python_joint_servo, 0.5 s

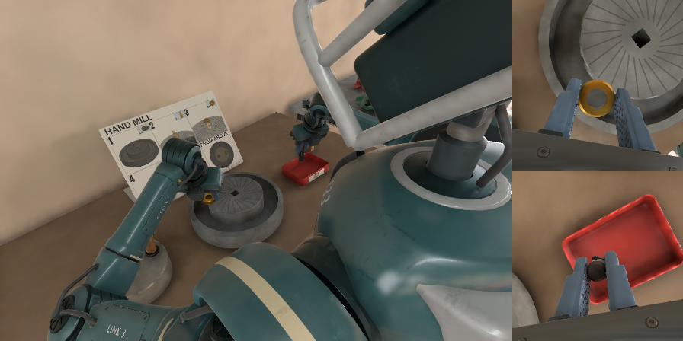R joints 40 50 -33 107 -134 94 47, 520 -325 118, 41 -10 -91, -25 -97 -1, 17. L joints 59 29 -54 108 -121 91 20, 490 59 153, 32 -31 -90, -69 -72 0, 34. Torso joints 378. Base. Camera -28 276 624, 65 -48 -59, -62 -78 -6
right.servo_j([0.705, 0.874, -0.575, 1.872, -2.346, 1.646, 0.828])
right.gripper.move(0.017)
left.servo_j([1.025, 0.506, -0.942, 1.892, -2.115, 1.584, 0.343])
left.gripper.move(0.034)
torso.move(0.378)
base.move(0.000, 0.000, 0.000)

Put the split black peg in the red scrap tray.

right.servo_j([0.680, 0.905, -0.561, 1.846, -2.356, 1.623, 0.846])
right.gripper.move(0.000)
left.gripper.move(0.000)
